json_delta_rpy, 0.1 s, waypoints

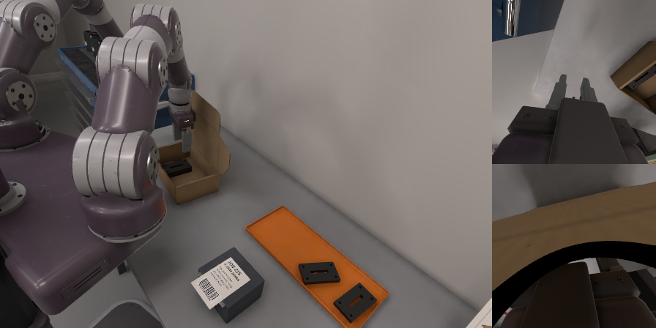R 471 80 140, 0 0 -100, -42 -91 0, 72. L 480 356 161, -3 -1 -100, 1 -100 1, 30. Base. Camera -141 -523 683, 71 39 -59, 54 -83 9

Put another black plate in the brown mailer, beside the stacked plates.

{"right": {"position": {"x": -21.2, "y": -44.1, "z": 10.1}, "rotation": {"roll": -0.2, "pitch": 0.1, "yaw": 0.7}}, "left": {"position": {"x": 0.0, "y": -0.9, "z": 0.4}, "rotation": {"roll": 0.2, "pitch": 0.2, "yaw": 0.0}}, "base": {"forward": 0.1, "left": -0.8, "turn_left": 0.1}}
